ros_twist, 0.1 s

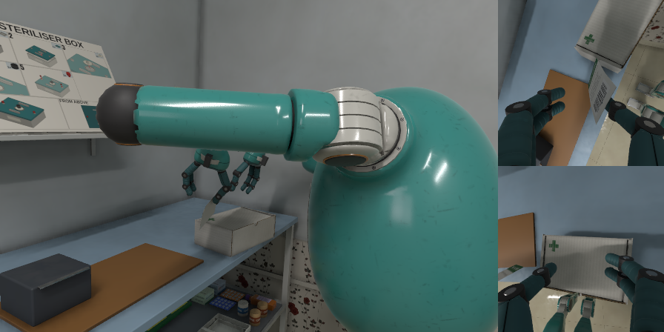R 475 -150 175, 32 21 -92, 7 -98 -20, 71, tips 0 -45 146, 12 44 147, -12 43 146. L 433 85 200, 39 -16 -91, -87 -38 -30, 54, tips 0 39 145, 12 -31 147, -12 -32 147. Base. Camera -129 742 398, 54 -83 -14, -84 -55 5

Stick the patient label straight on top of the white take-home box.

right_twist: {linear: {x: -0.239, y: 0.031, z: -0.077}, angular: {x: 0.36, y: 0.26, z: -0.46}}
right_gripper: {position: 0.072}
right_thumb: {thumb_x: 0.000, thumb_y: 0.000, thumb_z: 0.000}
right_index: {index_x: 0.000, index_y: 0.000, index_z: 0.000}
right_middle: {middle_x: 0.000, middle_y: 0.000, middle_z: 0.000}
left_twist: {linear: {x: 0.001, y: 0.000, z: 0.005}, angular: {x: 0.00, y: 0.00, z: 0.00}}
left_gripper: {position: 0.049}
left_thumb: {thumb_x: 0.000, thumb_y: 0.000, thumb_z: 0.000}
left_index: {index_x: 0.000, index_y: 0.014, index_z: 0.000}
left_middle: {middle_x: 0.000, middle_y: 0.013, middle_z: 0.000}
cmd_vel: {linear: {x: 0.000, y: 0.000}, angular: {z: 0.00}}
